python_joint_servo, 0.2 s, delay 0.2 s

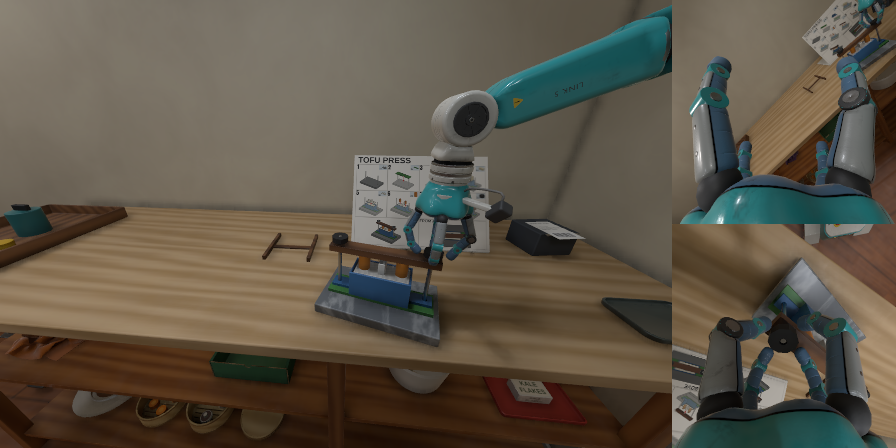R joints 59 85 -78 120 -98 68 -166, 360 -381 153, 1 -1 -100, 81 59 0, 41, tips 0 -27 123, 28 0 123, 0 27 123, -27 0 123. L joints -8 37 35 134 -70 66 -123, 343 319 389, 59 -80 -7, -80 -59 5, 126, tips 0 73 123, 73 0 123, 0 -73 123, -73 0 123. Torso joints 613. Base. Head -31 24. Camera 154 -48 362, 78 -47 -41, -52 -85 0
right.servo_j([1.035, 1.478, -1.358, 2.102, -1.706, 1.194, -2.892])
right.gripper.move(0.041)
right.move_thumb(0.000, -0.027, 0.123)
right.move_index(0.028, 0.000, 0.123)
right.move_middle(0.000, 0.027, 0.123)
right.move_ring(-0.027, 0.000, 0.123)
left.servo_j([-0.143, 0.649, 0.609, 2.331, -1.227, 1.148, -2.141])
left.gripper.move(0.126)
left.move_thumb(0.000, 0.073, 0.123)
left.move_index(0.073, 0.000, 0.123)
left.move_middle(0.000, -0.073, 0.123)
left.move_ring(-0.073, 0.000, 0.123)
torso.move(0.613)
base.move(0.000, 0.000, 0.000)
head.move(-0.547, 0.422)

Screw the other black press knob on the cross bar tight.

right.servo_j([1.022, 1.481, -1.344, 2.103, -1.706, 1.190, -2.694])
right.gripper.move(0.028)
right.move_thumb(0.000, -0.020, 0.123)
right.move_index(0.020, 0.000, 0.123)
right.move_middle(0.000, 0.021, 0.123)
right.move_ring(-0.019, 0.000, 0.123)
